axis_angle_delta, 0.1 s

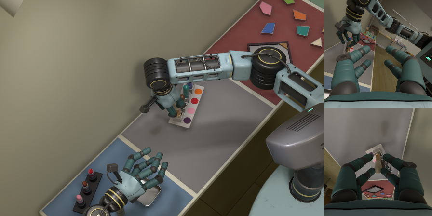R 550 -105 900, -2 -21 -98, 100 -8 0, 20, tips 19 -18 131, 19 18 131, -19 13 130, -19 -14 130. L 419 98 1013, 0 -100 0, -87 0 50, 32, tips 19 24 131, 19 -24 131, -19 -24 131, -19 24 131. Base. Camera -62 527 2288, 38 -37 -85, -74 -67 -4

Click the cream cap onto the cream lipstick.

right position: -0.1 -0.3 -0.4; rotation: 1.00 0.00 0.00 0.7; gripper: 2.0; thumb: 0.0 0.0 0.0; index: 0.0 -0.1 0.0; middle: 0.0 -1.5 -0.7; ring: 0.0 1.5 -0.7
left position: 0.0 0.0 0.0; rotation: 1.00 -0.01 0.05 0.1; gripper: 3.2; index: 0.0 0.0 0.0; middle: 0.0 0.0 0.0; ring: 0.0 -0.1 0.0
base: 0.0 0.0 0.0
